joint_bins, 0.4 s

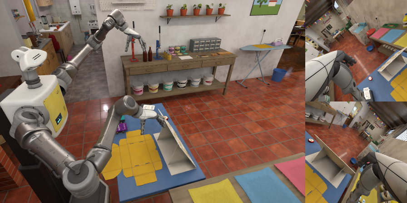R joints 62 58 -50 124 49 -80 56, 656 -168 1196, 14 -4 -99, 94 30 12, 104, tips 9 -10 133, 25 112 135, 6 113 135, -11 113 131. L joints 103 78 -54 106 92 -97 52, 602 306 1495, 0 0 -100, -100 0 0, 104, tips 9 10 133, 25 -112 135, 6 -113 135, -11 -113 131. Torso joints 832. Base. Camera 570 -867 1821, 11 83 -54, 99 -13 0

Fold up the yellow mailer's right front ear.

120 130 127 134 155 90 172 255 128 128 128 128 128 128 128 128 128 128 128 128 128 128 128 128 128 128 128 255 128 128 128 128 128 128 128 128 128 128 128 128 128 128 128 128
